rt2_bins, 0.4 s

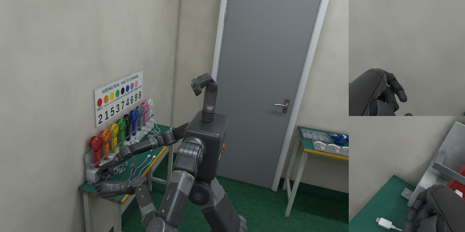R 560 54 35, -1 29 -96, 99 12 3, 0, tips 18 41 101, 20 54 101, 7 43 70, -9 40 62, -21 40 56. L 433 261 163, 68 -32 -66, -65 -68 -34, 9, tips 17 -30 107, 18 -65 108, 7 -44 74, -10 -40 66, -21 -39 59. Base. Camera -201 1160 1023, 28 -88 -38, -94 -33 7

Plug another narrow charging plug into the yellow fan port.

0 130 144 113 162 133 128 233 126 115 135 126 140 135 127 129 132 128 129 134 128 127 131 129 128 128 128 128 128 231 128 128 128 128 128 128 128 128 128 128 128 128 128 128 128 129 128 128
